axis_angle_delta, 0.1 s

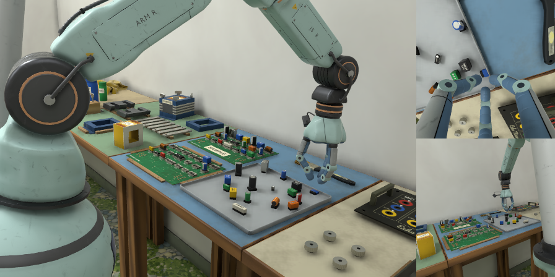R 542 -57 51, -5 -1 -100, 71 -70 -2, 16, tips 0 -16 147, 14 8 146, -14 7 147. Base. Camera -108 -641 411, 48 82 -31, 87 -49 3

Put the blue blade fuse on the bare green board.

position: -0.3 0.0 0.1; rotation: 0.04 -0.03 1.00 10.0; gripper: 1.6; thumb: 0.0 0.0 0.1; index: 0.0 0.0 0.0; middle: 0.0 0.0 0.0
